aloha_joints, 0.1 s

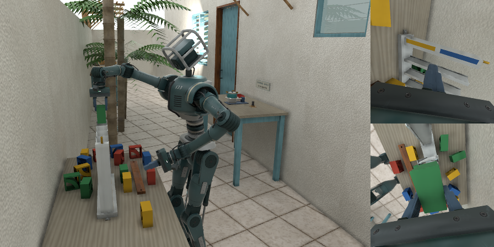R joints 114 21 -105 71 -67 92 -32, 538 -115 474, 0 0 -100, 98 -18 0, 48. L joints 52 83 -107 127 -55 -43 34, 407 293 243, 91 -24 -34, 33 -9 94, 0. Torso joints 492. Base. Camera 830 1630 865, -41 -87 -27, -90 43 0
[0.906, 1.450, -1.872, 2.214, -0.964, -0.754, 0.595, 0.00, 1.989, 0.370, -1.825, 1.245, -1.175, 1.613, -0.554, 0.44, 0.492, 0.000, 0.000, 0.000]

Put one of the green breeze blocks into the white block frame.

[0.924, 1.335, -1.858, 2.302, -0.778, -0.893, 0.390, 0.00, 1.969, 0.381, -1.840, 1.276, -1.188, 1.577, -0.541, 0.34, 0.491, 0.000, 0.000, 0.000]
